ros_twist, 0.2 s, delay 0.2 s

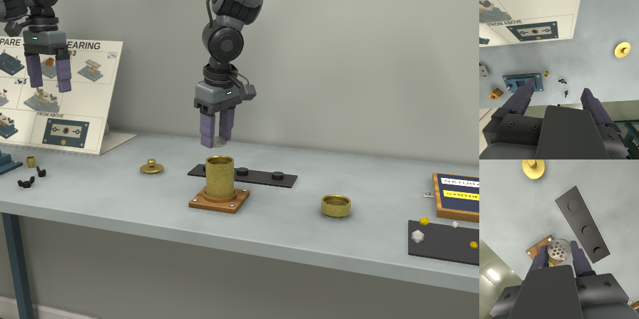R 419 -190 118, 9 15 -98, 99 -12 8, 45. L 324 220 202, 0 0 -100, 0 -100 0, 94. Base. Camera -388 -778 415, 79 52 -33, 55 -84 1

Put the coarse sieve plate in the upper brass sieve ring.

right_twist: {linear: {x: -0.079, y: -0.074, z: -0.041}, angular: {x: -0.26, y: 0.15, z: -0.04}}
right_gripper: {position: 0.042}
left_twist: {linear: {x: 0.000, y: 0.000, z: 0.000}, angular: {x: 0.00, y: 0.00, z: 0.00}}
left_gripper: {position: 0.094}
cmd_vel: {linear: {x: 0.000, y: 0.000}, angular: {z: 0.00}}
